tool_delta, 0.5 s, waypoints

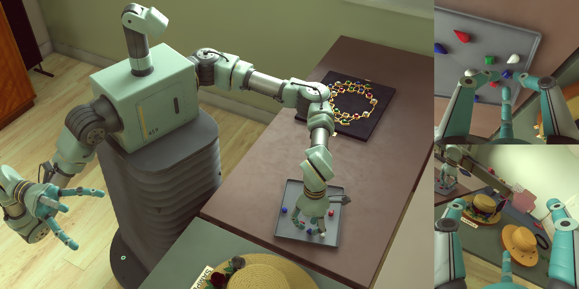R -389 929 764, 90 7 -44, -44 -5 -90, 142, tips 0 -82 147, 71 41 147, -71 41 147. L 207 1185 905, -1 100 1, 45 1 -89, 27, tips 0 21 146, 19 -11 146, -19 -11 146. Base. Camera 1222, -4 68 73, 100 6 0

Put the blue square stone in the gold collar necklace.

R500500500500500500500 L502500519500500500501t500500500i499501500m500500500 B500500500
